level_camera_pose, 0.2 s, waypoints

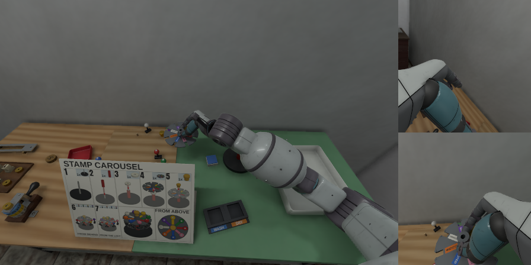R -72 488 498, -71 70 12, 15 -1 99, 8, tips 21 39 153, 24 79 154, 9 56 79. L -590 118 232, 42 64 65, 86 -5 -51, 83, tips 21 14 152, 22 -126 154, 8 -54 93. Base. Head -13 45. Camera 677, 0 71 71, 100 0 0
R482622375429570512515499599008t500500500i500500500m500500500 L353530308542564565586495449083t500500500i500500500m500500500 B500500500 E500500

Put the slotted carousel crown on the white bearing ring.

R495617373432571520527499596000t502521493i503479493m500499501 L353530308542564565586495449084i500496498
